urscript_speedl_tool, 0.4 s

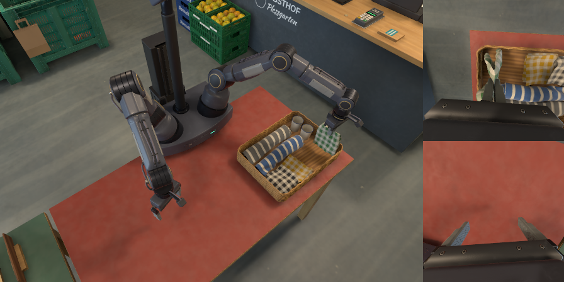R -177 1023 445, 0 100 0, -56 0 -83, 110. L 553 1043 816, 3 100 2, -81 4 -58, 3. Base. Camera 1216, -1 80 59, 100 1 0

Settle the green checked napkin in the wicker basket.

speedl(in_tool([0.000, 0.000, 0.000, 0.00, 0.00, 0.00]), a=5) # right
rq_move(0) # right
speedl(in_tool([0.000, -0.053, 0.046, 0.24, 0.00, 0.00]), a=5) # left
rq_move(246) # left
set_base([0.000, 0.000, 0.000])
